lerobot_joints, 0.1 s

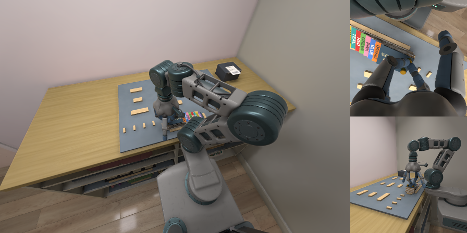R joints 3 -36 -38 137 0 80 -36, 357 79 1048, 1 1 -100, 34 94 1, 0, tips 0 -9 157, 99 0 155, 0 8 157, -98 0 156. Torso joints 581. Base. Head -17 53. Camera 9 141 1544, 58 -17 -80, -29 -96 0
{"j1.pos": 2.8, "j2.pos": -35.9, "j3.pos": -37.6, "j4.pos": 137.4, "j5.pos": -0.4, "j6.pos": 79.8, "j7.pos": -36.3, "grip.pos": 0, "thumb_x.pos": 0.0, "thumb_y.pos": -9.2, "thumb_z.pos": 157.1, "index_x.pos": 99.0, "index_y.pos": 0.0, "index_z.pos": 155.0, "middle_x.pos": 0.0, "middle_y.pos": 8.3, "middle_z.pos": 157.5, "ring_x.pos": -98.0, "ring_y.pos": 0.0, "ring_z.pos": 155.8, "t1.pos": 580.8, "forward.pos": 0.0, "left.pos": 0.0, "turn_left.pos": 0.0, "pan.pos": -16.6, "tilt.pos": 53.1}

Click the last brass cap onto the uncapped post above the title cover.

{"j1.pos": 2.8, "j2.pos": -35.8, "j3.pos": -37.3, "j4.pos": 137.6, "j5.pos": -0.6, "j6.pos": 79.8, "j7.pos": -36.2, "grip.pos": 0, "thumb_x.pos": 0.0, "thumb_y.pos": -2.6, "thumb_z.pos": 154.7, "index_x.pos": 100.2, "index_y.pos": 0.0, "index_z.pos": 154.4, "middle_x.pos": 0.0, "middle_y.pos": -0.7, "middle_z.pos": 153.4, "ring_x.pos": -100.6, "ring_y.pos": 0.0, "ring_z.pos": 154.2, "t1.pos": 579.8, "forward.pos": 0.0, "left.pos": 0.0, "turn_left.pos": 0.0, "pan.pos": -16.6, "tilt.pos": 53.1}
